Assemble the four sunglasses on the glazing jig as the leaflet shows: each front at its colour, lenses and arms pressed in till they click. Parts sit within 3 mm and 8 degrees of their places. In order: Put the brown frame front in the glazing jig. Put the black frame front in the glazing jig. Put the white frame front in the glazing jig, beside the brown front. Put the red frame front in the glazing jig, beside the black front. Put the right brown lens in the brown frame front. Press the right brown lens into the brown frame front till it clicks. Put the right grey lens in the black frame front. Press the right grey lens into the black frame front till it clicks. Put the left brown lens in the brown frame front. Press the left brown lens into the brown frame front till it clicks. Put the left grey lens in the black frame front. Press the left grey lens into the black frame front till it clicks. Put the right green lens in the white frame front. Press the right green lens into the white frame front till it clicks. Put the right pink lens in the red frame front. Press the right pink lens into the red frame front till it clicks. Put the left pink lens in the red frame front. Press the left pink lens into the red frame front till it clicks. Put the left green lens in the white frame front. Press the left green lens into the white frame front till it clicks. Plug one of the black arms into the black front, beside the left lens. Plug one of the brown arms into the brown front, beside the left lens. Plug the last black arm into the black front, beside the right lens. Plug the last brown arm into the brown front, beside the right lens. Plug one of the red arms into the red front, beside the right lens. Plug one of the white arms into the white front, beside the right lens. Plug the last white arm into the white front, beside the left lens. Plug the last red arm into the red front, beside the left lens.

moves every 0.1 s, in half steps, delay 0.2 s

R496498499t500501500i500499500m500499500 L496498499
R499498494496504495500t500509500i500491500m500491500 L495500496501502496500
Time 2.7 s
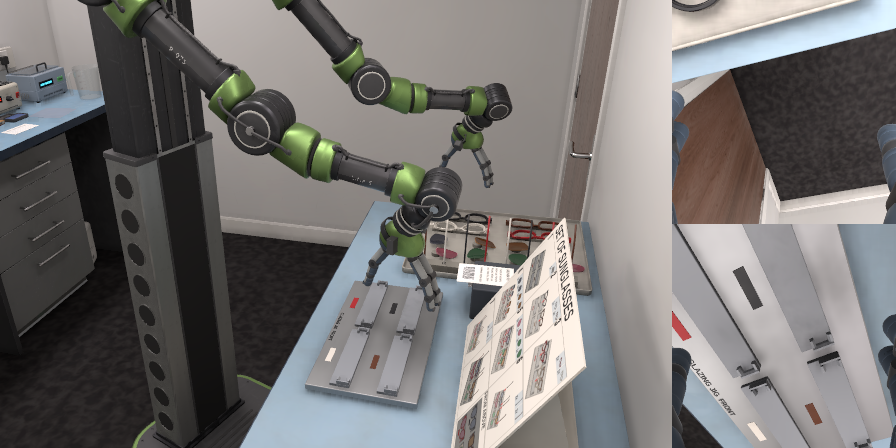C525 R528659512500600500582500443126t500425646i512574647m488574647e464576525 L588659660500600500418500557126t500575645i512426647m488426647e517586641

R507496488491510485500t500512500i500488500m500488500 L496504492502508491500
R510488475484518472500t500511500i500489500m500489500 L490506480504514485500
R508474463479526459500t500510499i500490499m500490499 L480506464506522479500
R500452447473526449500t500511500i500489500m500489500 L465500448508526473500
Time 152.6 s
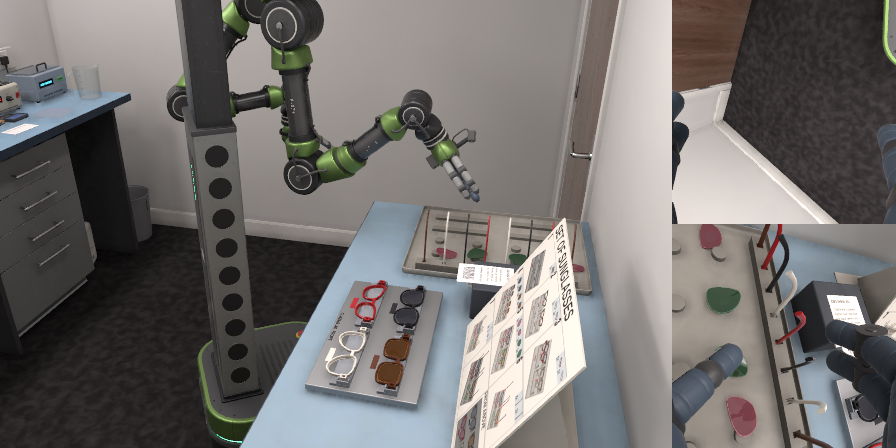C525 R577641585541569440458455421057t500462645i512536646m488537646e481642631 L478676745554584500416553493126t500575645i512426647m488426647e379620724

R532576534577564511500
R528580526577562514500
R525582517577562519500
R519580502573560521500
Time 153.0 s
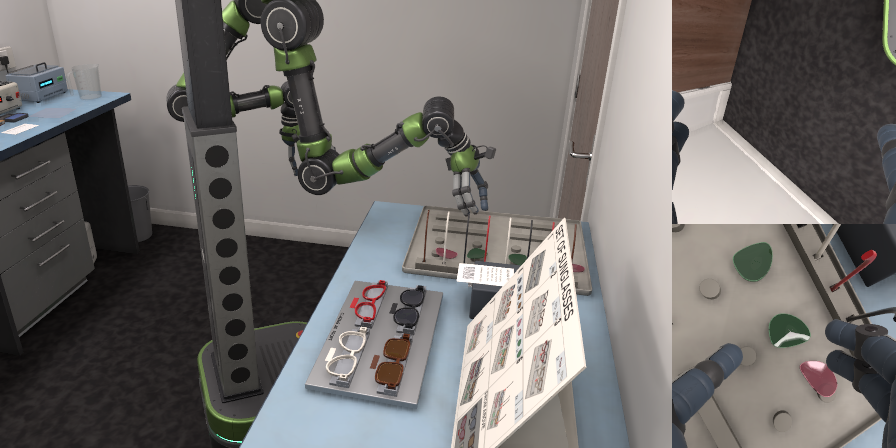C525 R582653591518591463432485428057t500462645i512536646m488537646e490641627 L478676745553584500416553493126t500575645i512426647m488426647e379620724

R503572470558548517500
R491560440540534513500
R481542430522518507500
R482526435
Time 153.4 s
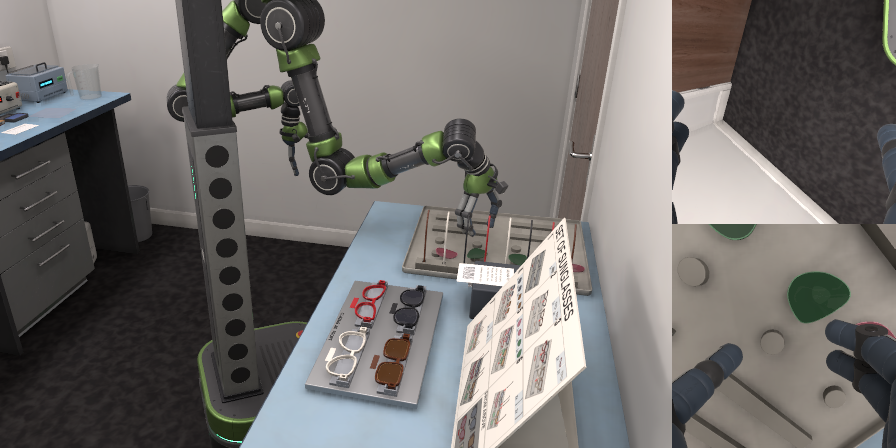C525 R584666589502600494415499448057t500462645i512536646m488537646e496639622 L478677745553585500416553493126t500575645i512426647m488426647e379620724

R486514459
R491506478500502500500
hold
hold
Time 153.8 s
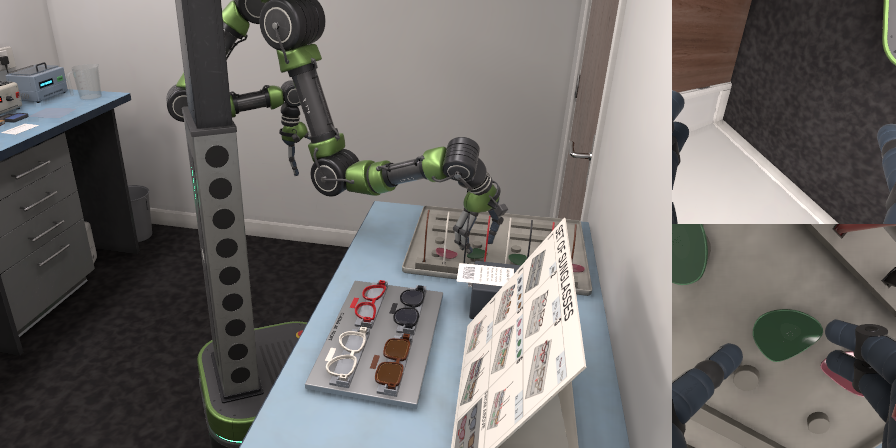C525 R582670580501600499413500451057t500462645i512536646m488537646e497638618 L478676744553585500416553494126t500575645i512426647m488426647e379620724

R499498502500500500500
hold
R499504502
R502516501502502501500
R502526501
R502530501502502501500
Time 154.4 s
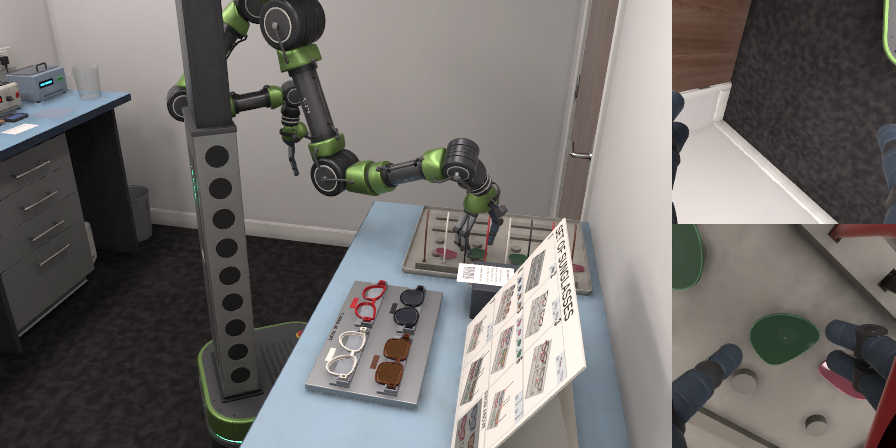C525 R582670580500600499413500451057t500462645i512536646m488537646e497638618 L478676745553585500416553494126t500575645i512426647m488426647e379620724

R500524500
R499516502
hold
hold
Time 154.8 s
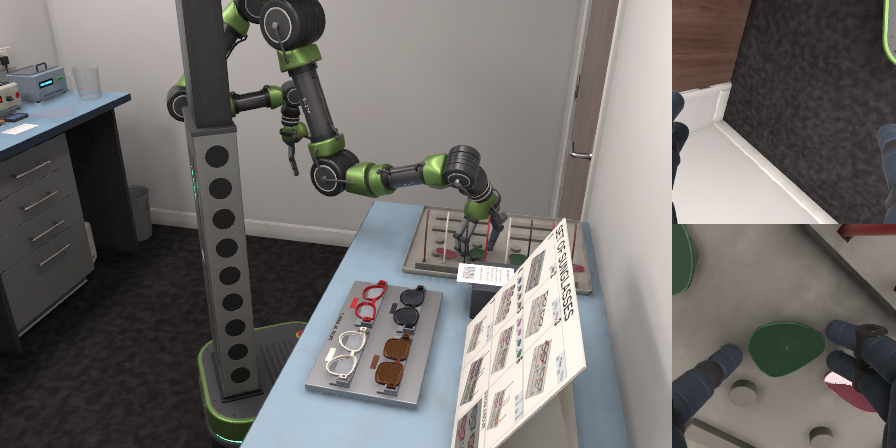C525 R582675580499600500412499452057t500462645i512536646m488537646e497638618 L478676745553585500416553494126t500575645i512426647m488426647e379620724

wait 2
Rt500505500i500495500m500495500
hold
Rt500505500i500495500m500495500
Rt500505500i500495500m500495500
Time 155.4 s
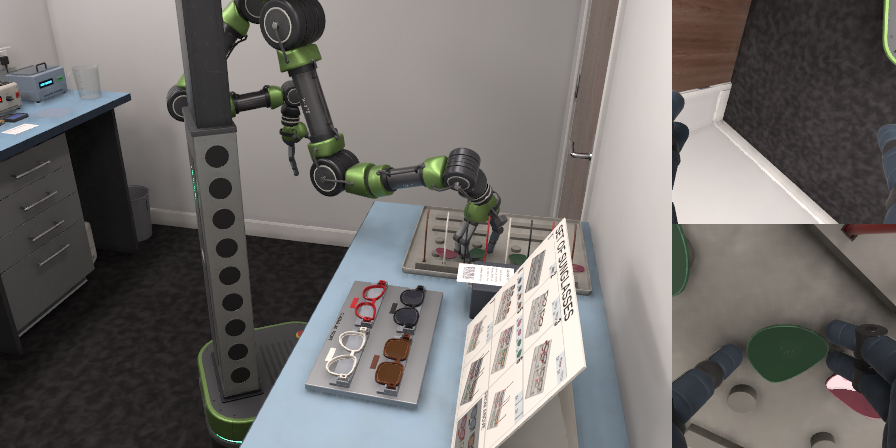C525 R582675580500600500412500452053t500464645i512534646m488535646e497638619 L478676745553585500416553493126t500575645i512426647m488426647e379620724

Rt500499500i500499500m500495500
Rt500503500i500498500m500498500
Rt500505499i500497499
hold
R498496499i500496499m500497499
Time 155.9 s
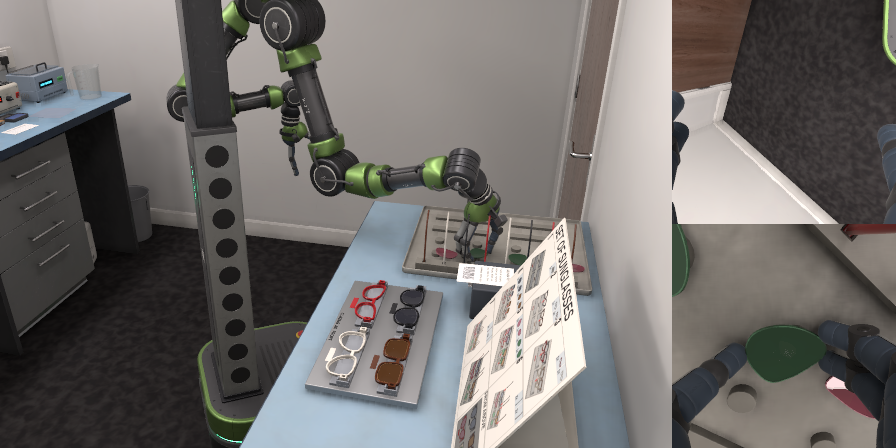C525 R582675580500600500412500452048t500467646i512531647m488532647e497638619 L478676745553585500416553493126t500575645i512426647m488426647e379620724

R498492499m500496499
R498482499
R499468502
R499466502
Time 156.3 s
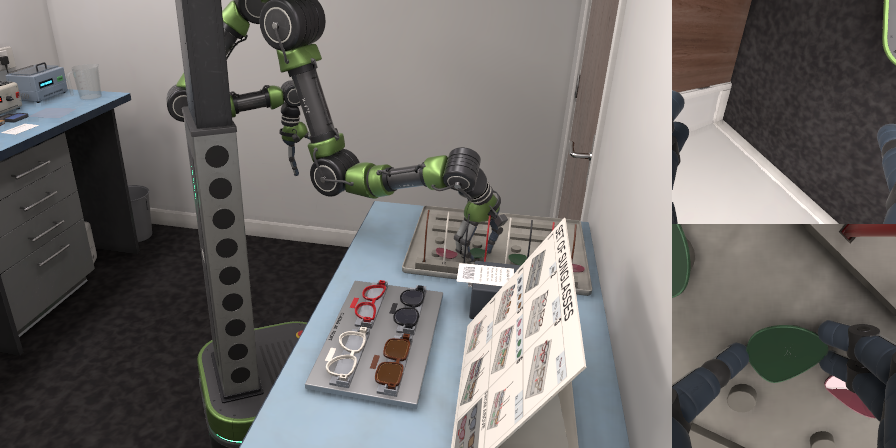C525 R582674580500600500412500452047t500468645i512531646m488532646e497638618 L478676745553585500416553494126t500575645i512426647m488426647e379620724

hold
hold
hold
hold
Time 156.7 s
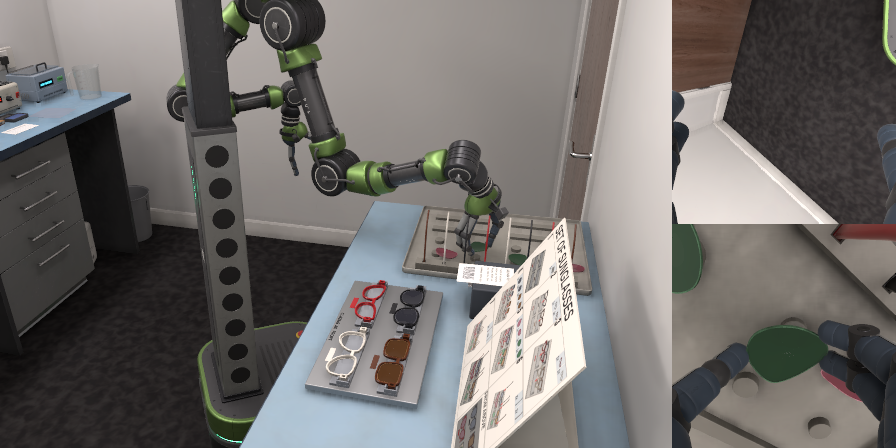C525 R582670580500600500412500452047t500468645i512531646m488532646e498638618 L478676745553585500416553493126t500575645i512426647m488426647e379620724

hold
R503492520
R510484543
R519470577494498498500
R522456600486492495500
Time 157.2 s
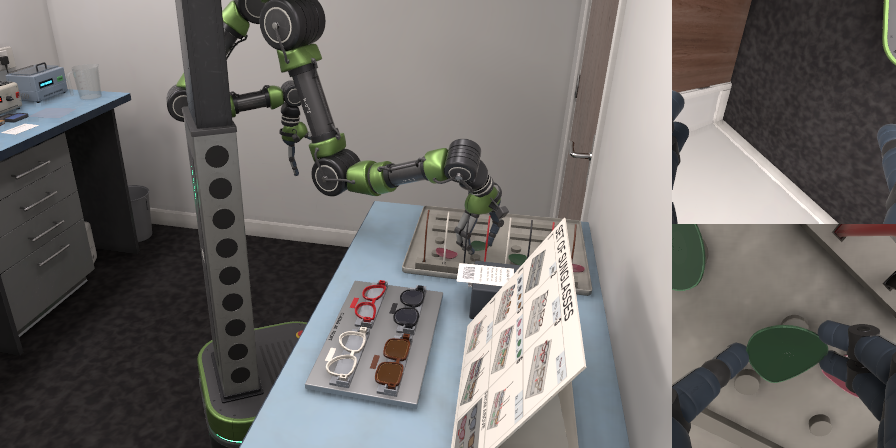C525 R583669582500600500412500452047t500468645i512531646m488532646e498638619 L478676744553585500416553494126t500575645i512426647m488426647e379620724

R509436593466480489500
R492420570447468484500
R471412531431458485500
R456408499423454486500
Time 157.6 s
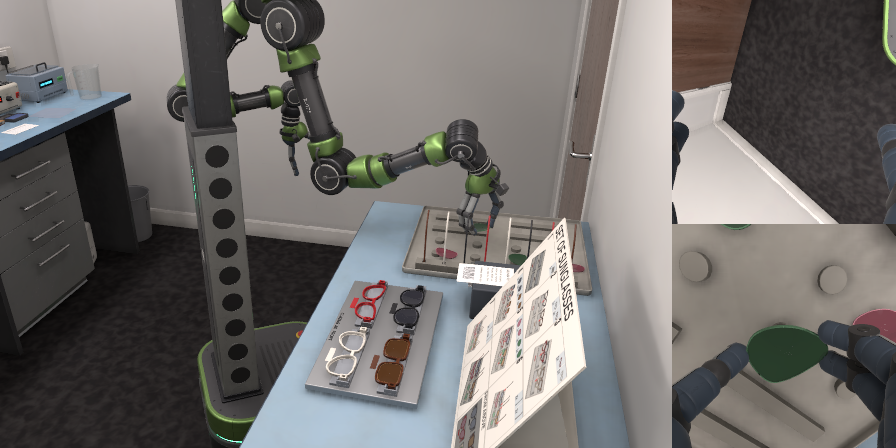C525 R585661596505599485417496445047t500468645i512531646m488532646e495639625 L478677745553585500416553493126t500575645i512426647m488426647e379620724

R443412469419452493500
R436418448420450499500
R431424432420450506500
R427430421421450515500
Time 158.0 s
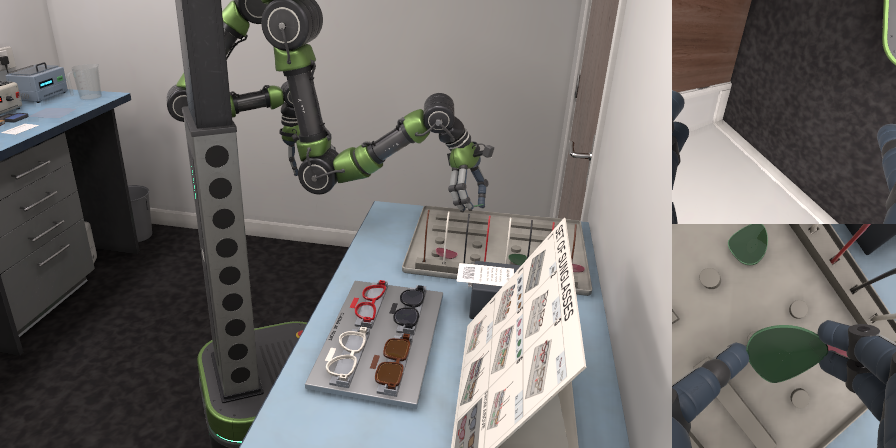C525 R578647592520583448432473431047t500468645i512531646m488532646e485641631 L478677745553585500416553493126t500575645i512426647m488426647e379620724

R423436410421450520500
R420442403424448527500
R418448397426448534500
R418454394430448539500
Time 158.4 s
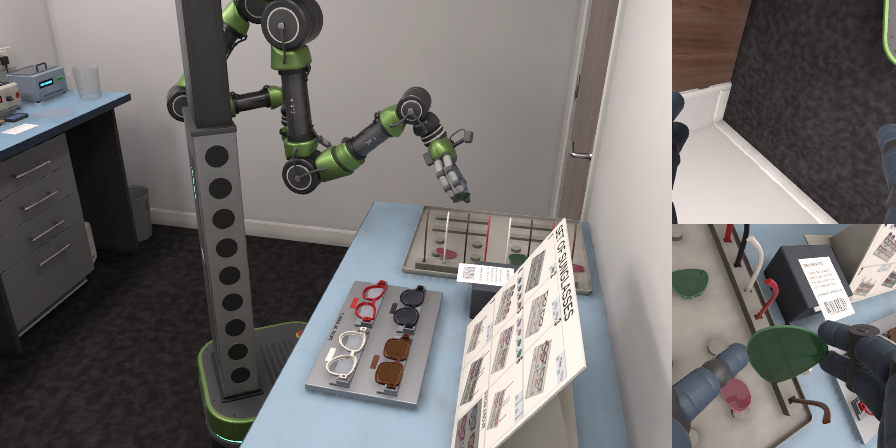C525 R566636578533557424456438435047t500468645i512531646m488532646e474642634 L478676745553585500416553493126t500575645i512426647m488426647e379620724

R417462388433448547500
R415468384438448551500
R415474381443446557500
R413480377448446561500
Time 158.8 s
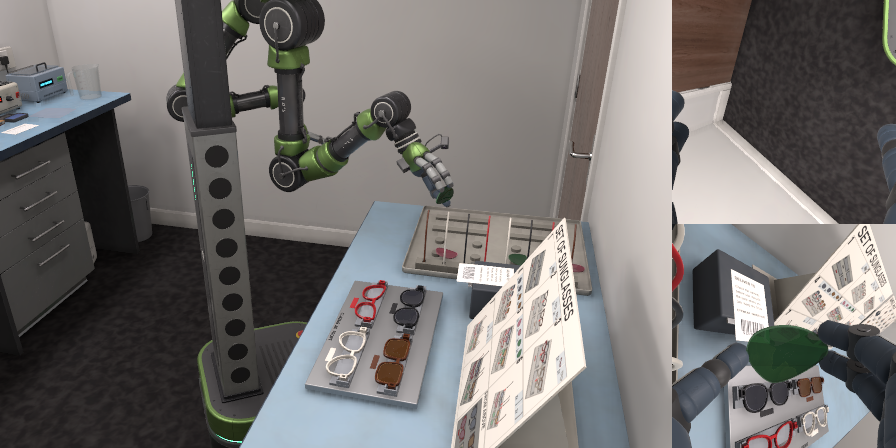C525 R553628560546536419491411456047t500468645i512531646m488532646e469642637 L478676745554584500416553493126t500575645i512426647m488426647e379620724

R413486377454446566500
R412492375461448571500
R414498373468448574500
R413504370474448576500
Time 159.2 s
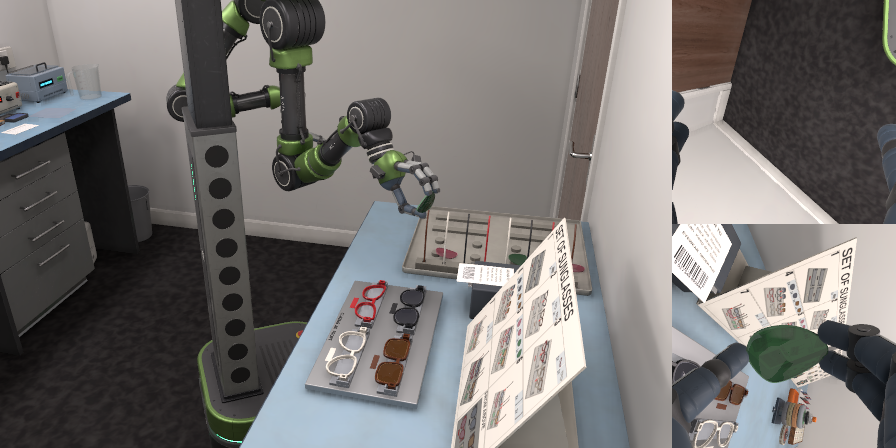C525 R540625541559533426532407485047t500468645i512531646m488532646e473642635 L478676745554584500416553493126t500575645i512426647m488426647e379620724

R414510369481446577500
R414516369487446579500
R416524370495446579500
R418530374502448580500
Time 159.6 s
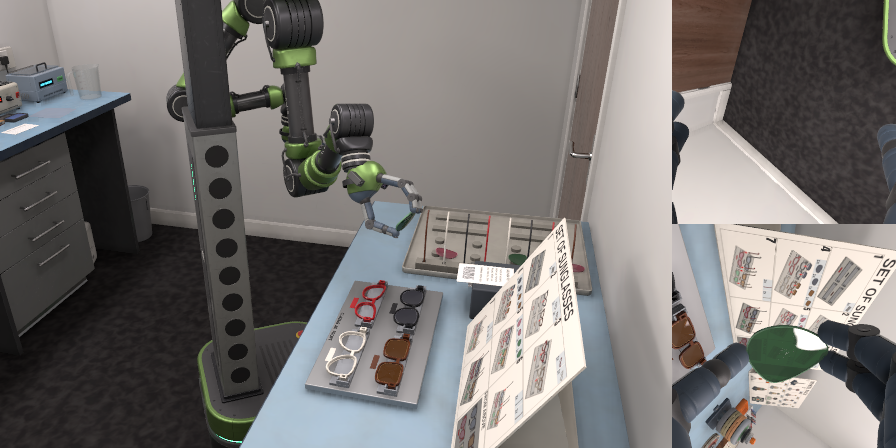C525 R527627520562549439568428511047t500468645i512531646m488532646e479641618 L478676745554584500416553493126t500575645i512426647m488426647e379620724

R421538376509448580500
R426546377515448579500
R429558380519446577500
R432570385524446577500
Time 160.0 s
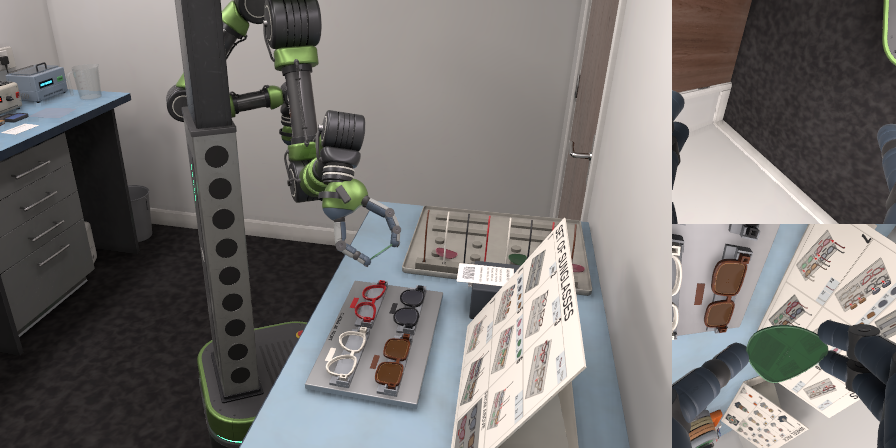C525 R514634501550576459586461533047t500468645i512531646m488532646e483634598 L478676744554584500416553494126t500575645i512426647m488426647e379620724

R439584392531448574500
R446596403534450571500
R457608419534454564500
R469612438531460554500
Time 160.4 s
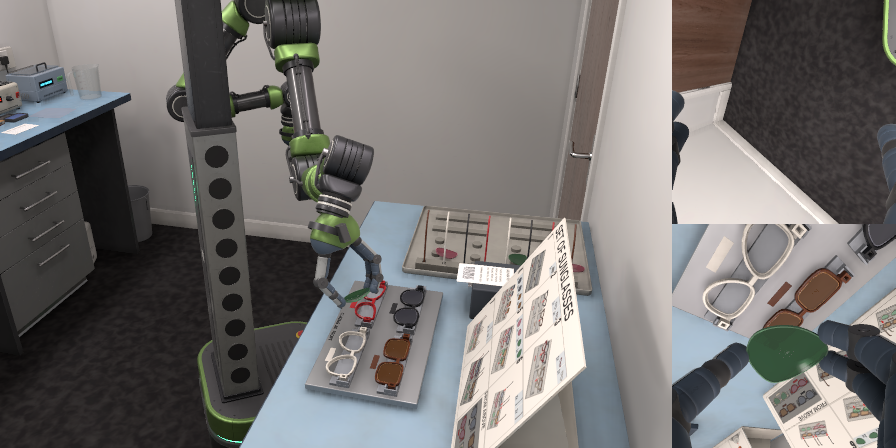C525 R503647483523596484583489555047t500468645i512531646m488532646e486624580 L478676744554584500416553494126t500575645i512426647m488426647e379620724

R482598464520472536500
R493576482511486519500
R498546496
R500522500
